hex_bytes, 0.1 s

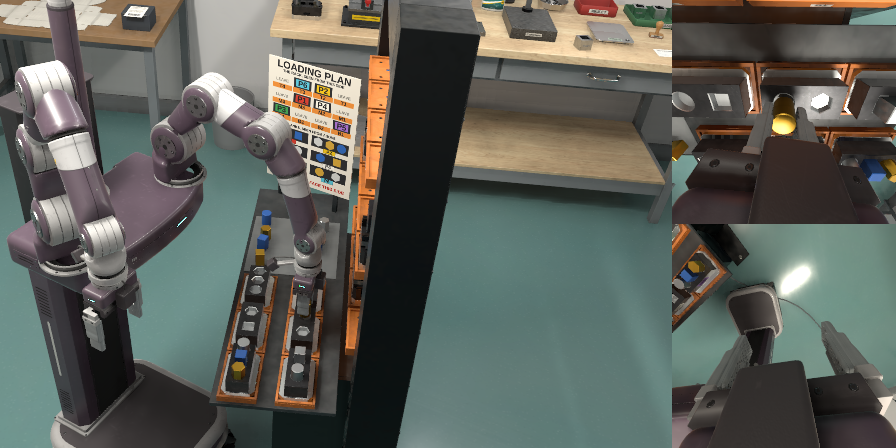R -348 1039 999, 0 100 1, -47 1 -88, 94. L 17 1311 1370, 0 100 0, -22 0 -97, 29. Base. Camera 1399, 4 60 80, 100 -7 0

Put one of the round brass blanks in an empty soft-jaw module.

800800800800800800000805801821800800800FFF800800800
